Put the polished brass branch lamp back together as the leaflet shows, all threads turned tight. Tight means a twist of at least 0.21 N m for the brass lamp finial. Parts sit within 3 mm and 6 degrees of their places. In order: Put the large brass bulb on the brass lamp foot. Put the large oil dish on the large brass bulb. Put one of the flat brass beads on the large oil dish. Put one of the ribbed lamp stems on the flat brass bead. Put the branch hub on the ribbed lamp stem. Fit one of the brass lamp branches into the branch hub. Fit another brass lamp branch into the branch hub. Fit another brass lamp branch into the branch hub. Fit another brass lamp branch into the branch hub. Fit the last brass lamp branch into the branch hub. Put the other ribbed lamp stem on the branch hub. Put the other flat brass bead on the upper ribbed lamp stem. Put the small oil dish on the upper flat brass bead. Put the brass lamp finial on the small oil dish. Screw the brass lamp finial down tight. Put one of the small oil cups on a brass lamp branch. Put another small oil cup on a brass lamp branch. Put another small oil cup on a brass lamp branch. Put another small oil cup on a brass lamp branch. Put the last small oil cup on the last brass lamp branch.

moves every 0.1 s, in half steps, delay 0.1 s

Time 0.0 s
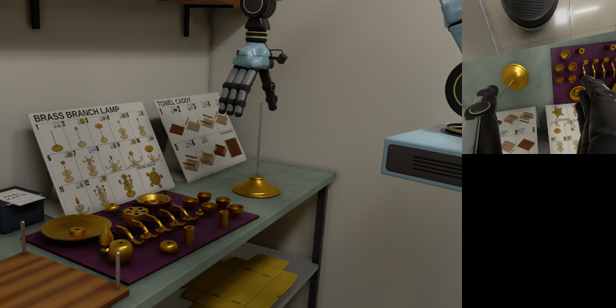C513 R517546604499600501432500427152t500408676i530590678m500590678r470590678e602408566

hold
Ri500503499r500503499
Ri500513494r500513494
Ri500520490r500520490
Ri500528483r500528483
Ri500521485r500521485
Ri500511491r500511491
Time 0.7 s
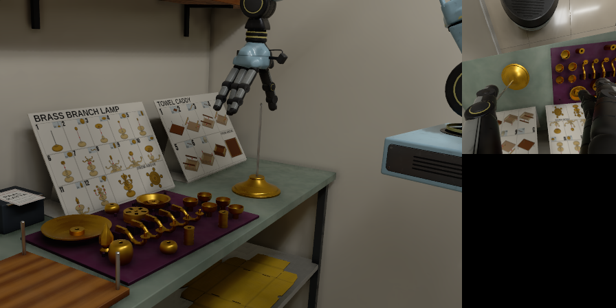C513 R517546604499600501432500427152t500407676i530619662m500590678r470619662e602408566

Ri500505496r500505496
hold
Ri500507494r500507494
R493504491500502500500t500504500m500497500
R485510476500506500500t500507500m500493500
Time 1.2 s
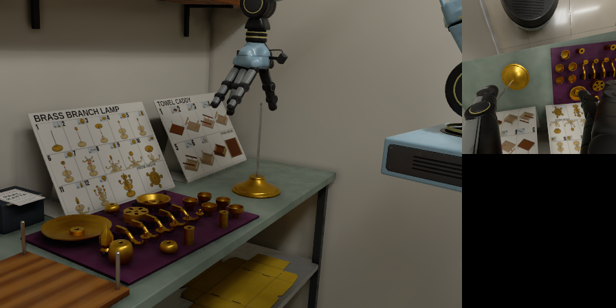C513 R517546604499600501431500427152t500408676i530624658m500589678r470624658e602408566

R470520452500510500500t500510500m500490500
R456526432500514500500t500510499m500490499
R446532417500516500500t500510499m500490499
R441536410500518500500t500508500m500490500
R441538406500520500500t500507500m500490500
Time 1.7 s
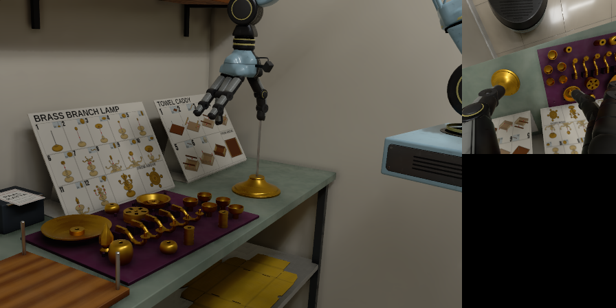C513 R505553587500600501423500437126t500423676i530625657m500573678r470625657e592411563

R439536408500520500500t500506500m500489500
R441536408500520500500t500507500m500489500
R441538408500518502500t500507500m500489500
R441538406500518502500t500508500m500489500
R439536408500520502500t500508500m500489500
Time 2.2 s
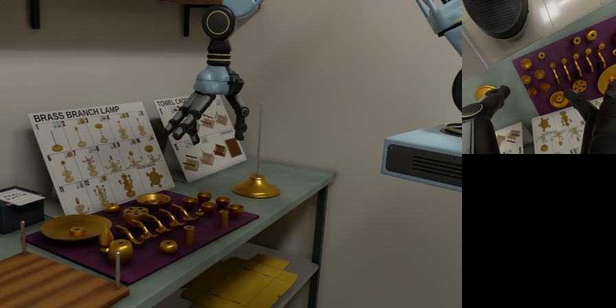C513 R490562563500600501413500451100t500432676i530625657m500556678r470625657e577417555

R439536408500520500500t500509499m500488500
R439538408500518502500t500509499m500490500
R441538408500518502500t500509500m500495500
R441538408500520502500t500509500m500497500
R441536408500520502500t500509500m500498500
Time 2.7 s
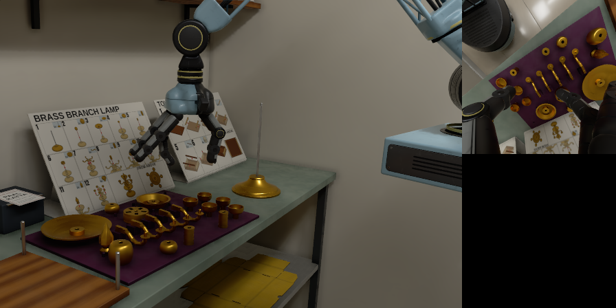C513 R474572540500600501405501468076t500444676i530625657m500544678r470625657e561427544

R439536406500518502500t500510500
R441536408500518502500t500503500i500499500m500494499r500499500
R441538410500520500500t500510499i500497503m500482497r500497503
R441538408500520502500t500502500i500501499m500501500r500501499
R439538406500518502500t500504500i500501499m500501501r500501499
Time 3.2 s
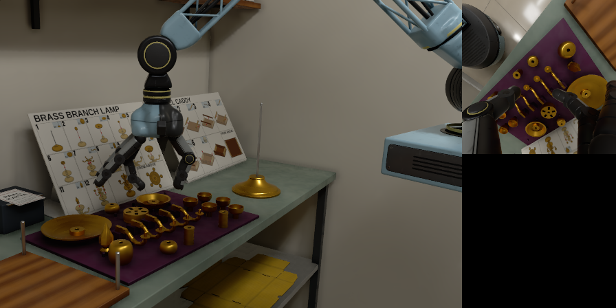C513 R458581516501600500401501485055t500455675i530624658m500533677r470624658e547440531

R442538410500518502500t500500501m500510501
R445542419500518502500i500502498r500502498
R459546439500514502500i500504496m500504500r500504496
R476546463
R492534487500502502500
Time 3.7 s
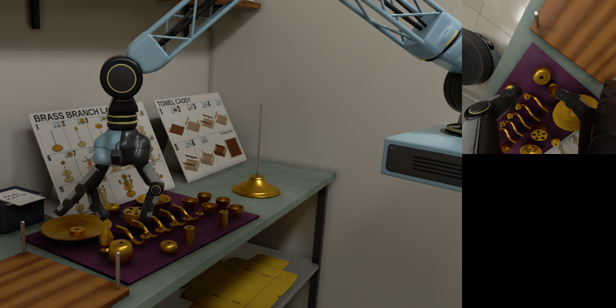C513 R446592498501600500400501498064t500455676i530622659m500542678r470622660e537455519

R498514498
hold
hold
hold
R500504500
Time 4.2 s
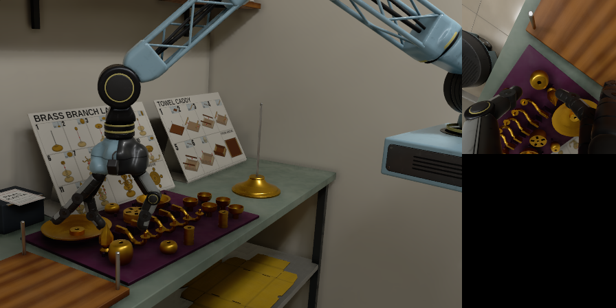C513 R446594498500600500400500498064t500455676i530622660m500542678r470622660e536456518

R500520496
R501538492
R503554492
R502558496
R502554500
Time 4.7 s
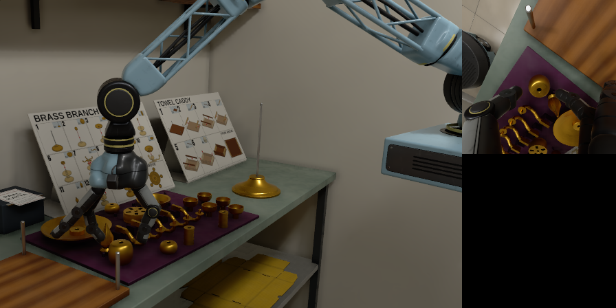C513 R446604496500600500400500498064t500455676i530622660m500542678r470622660e533462517

R500546500
R500528500
hold
hold
hold
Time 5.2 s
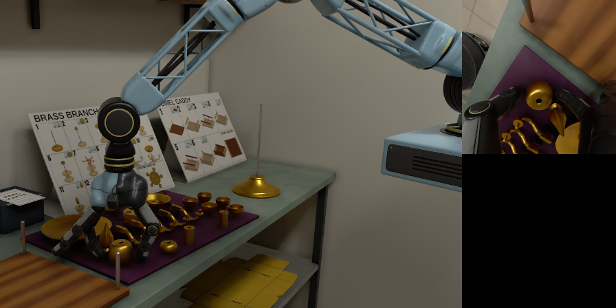C513 R446611496500600500400500498064t500455676i530622660m500542678r470622660e531466516

hold
Rt500504499i500503497m500497500r500503497
Rt500508499m500493500
Rt500511500m500490501
Rt500512500m500489500
Rt500502500m500497500
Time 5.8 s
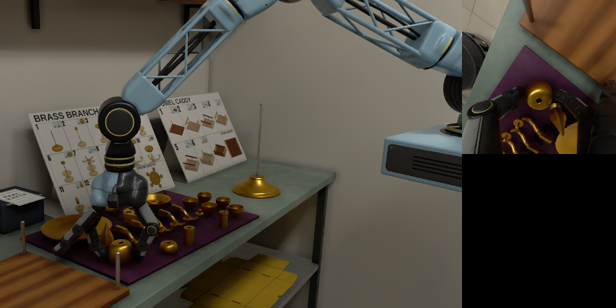C513 R446611496500600500400500498048t500464676i530621660m500535679r470621660e531466516

Rt500508498i500501499m500485496r500501499
Rt500517494i500497502m500472490r500497502
Rt500522493i500494505m500465487r500494505
R500488500i500493505m500467488r500493505
R500468500t500523493i500495503m500465487r500495503
R500438502i500496503r500496503
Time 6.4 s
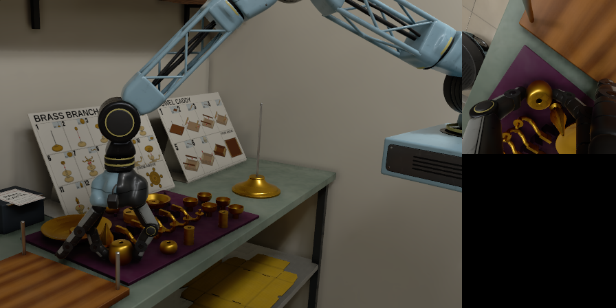C513 R446610496500600500400500498045t500465675i530612667m500533678r470612667e532465517

R503410504500502500500i500493504r500493504
R513398524500504500500
R528408552500506500500
R542426582500506500500i500495503r500495503
R549440595500506500500i500494503r500494503
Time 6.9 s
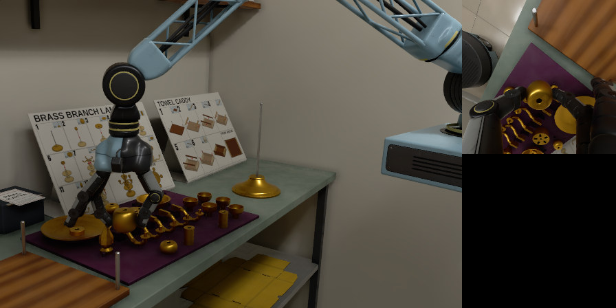C513 R450590503500600500400500501045t500465675i530604672m500533678r470604672e541448522

R553446597500506498500
R553450595500506498500
R551450597500506498500i500497501r500497501
R551450597500508498500
R553448597500508498500i500497501r500497501
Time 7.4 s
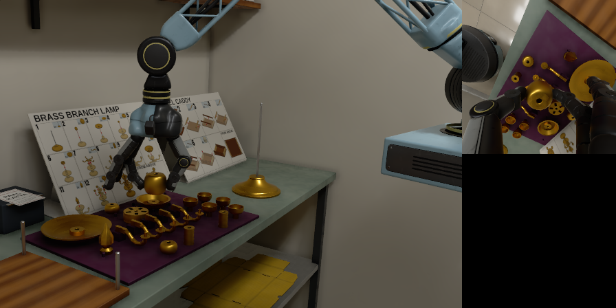C513 R463578528499600500400499506045t500465675i530597675m500533678r470597675e553433535

R553450595500506498500
R553450597500506500500
R551450597500508498500
R551450597500508498500
R551450595500506498500
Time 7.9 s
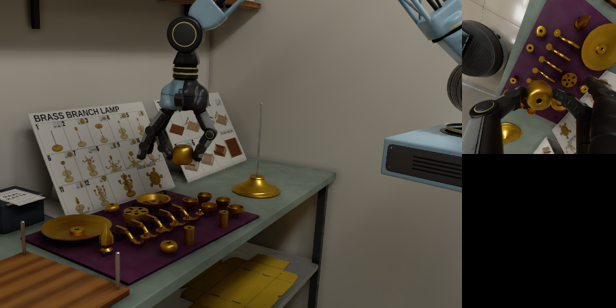C513 R476566552500600500401500512045t500465675i530595676m500533678r470595676e567422546

R553450595500506500500
R553450597500506500500
R551450597500508498500
R551450597500508498500
R551450595500506498500
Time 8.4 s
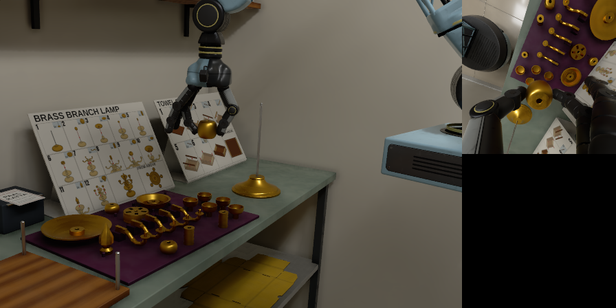C513 R489554576500600500402500518045t500465675i530595676m500533678r470595676e580415553

R553450595500506500500
R551450595500506500500
R551450597500508498500
R551450597500508498500
R551452597500506500500
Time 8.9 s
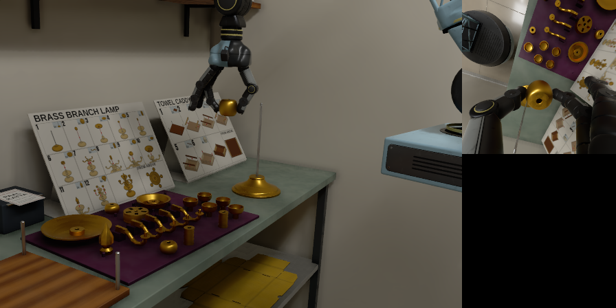C513 R503542601500600500403500524045t500465675i530595676m500533678r470595676e591410559

R551452595500506500500
R551450595500506498500
R549450595500508498500
R551450597502508500500e518496514
R551452595502506500500
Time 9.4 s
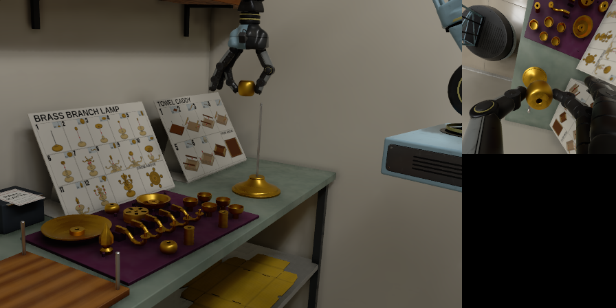C513 R516531625500600500404500530045t500465675i530595676m500533678r470595676e598409564

R549456591500506500500
R541474576
R528500552500504500500
R513514524
R503510506
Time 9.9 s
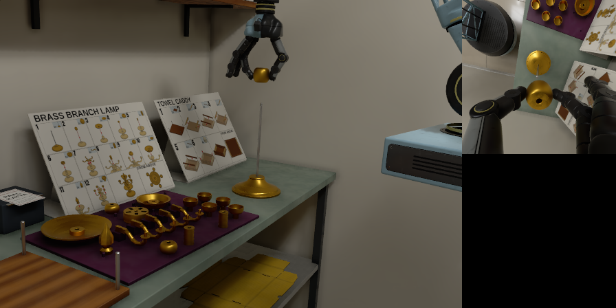C513 R526526644500600499406500534045t500465675i530595676m500533678r470595676e600409569

hold
hold
R500496498
hold
hold
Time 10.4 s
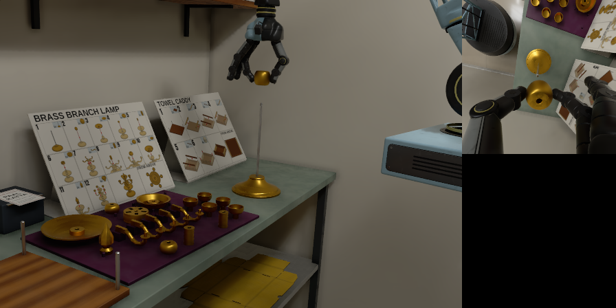C513 R526527644500600500406500534045t500465675i530595676m500533678r470595676e600410569

hold
R500508496
R501522494
R501538490502500498500
R501542488
R502538486
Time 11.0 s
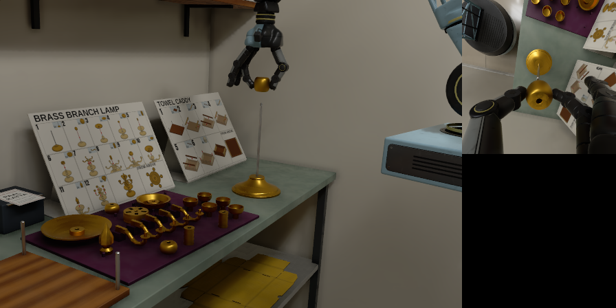C513 R526534642501600501406501534045t500465675i530595676m500533678r470595676e598411570

R503528490
R502514496
R502504498
hold
hold
hold
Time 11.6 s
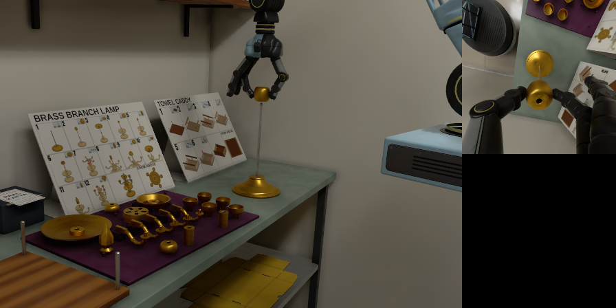C513 R526539641501600501406500534045t500465675i530595676m500533678r470595676e597411571

R500498500
R500502500
R500506500
R500508500
R502508498
R502508498
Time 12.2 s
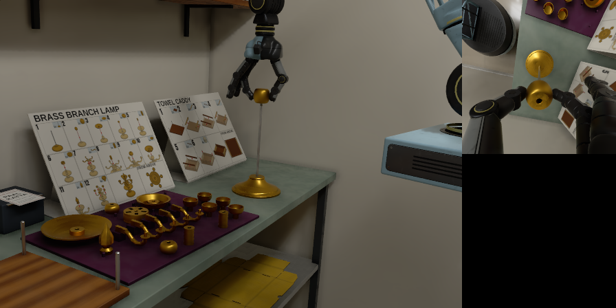C513 R526541641501600501406500534045t500465675i530595676m500533678r470595676e596412571

hold
R500500500
hold
hold
hold
R500504498506500499500
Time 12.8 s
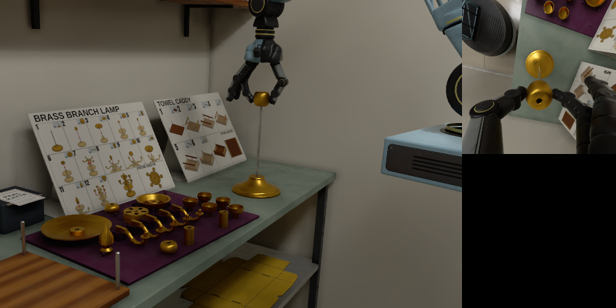C513 R526543641501600501406500534045t500465675i530595676m500533678r470595676e596412572

R500516498513500496500
R499530494523500493500
R499540496529500490500
R499546494536500488500
R501550494538500487500e445516455
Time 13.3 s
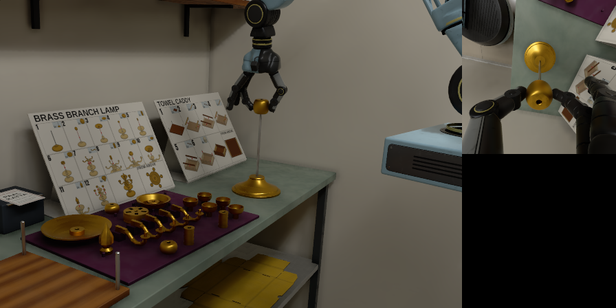C513 R526551641507598520406500534045t500465675i530595676m500533678r470595676e589413565

R501556492538500487500e440522462
R499562494538498487500e435530472
R500576496527498491500e430538483
R500590496517498494500e426548493
R502596498e427554501
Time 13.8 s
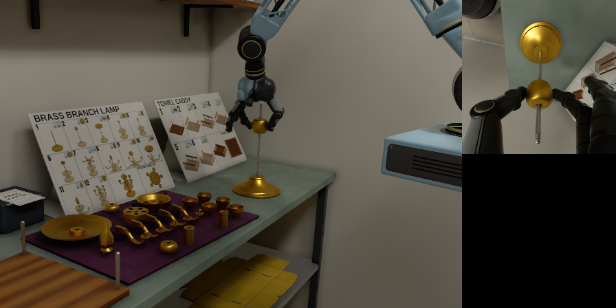C513 R526569640516589543406500534044t500466675i530595676m500533678r470595676e572421560

R502594498
R502592498
R502590500
R502582500
R502566498
